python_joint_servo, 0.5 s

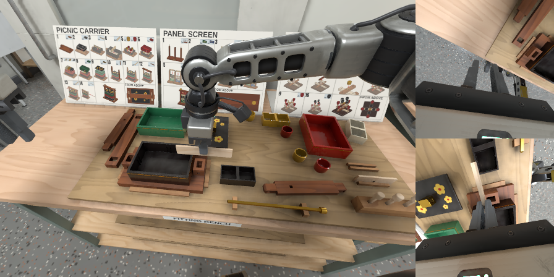R joints 97 24 -101 102 -85 81 3, 411 -55 110, 0 0 -100, -96 27 0, 4. L joints 103 64 -93 99 -83 98 -144, 439 330 194, -1 0 -100, 0 -100 0, 24. Torso joints 376. Base. Head -10 46. Camera 119 -14 450, 68 -12 -72, -17 -98 0
right.servo_j([1.698, 0.426, -1.758, 1.785, -1.482, 1.421, 0.048])
right.gripper.move(0.004)
left.servo_j([1.799, 1.110, -1.627, 1.723, -1.441, 1.705, -2.521])
left.gripper.move(0.024)
torso.move(0.376)
base.move(0.000, 0.000, 0.000)
head.move(-0.175, 0.803)

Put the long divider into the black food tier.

right.servo_j([1.661, 0.082, -1.720, 1.454, -1.464, 1.441, 0.063])
right.gripper.move(0.000)
head.move(-0.176, 0.804)
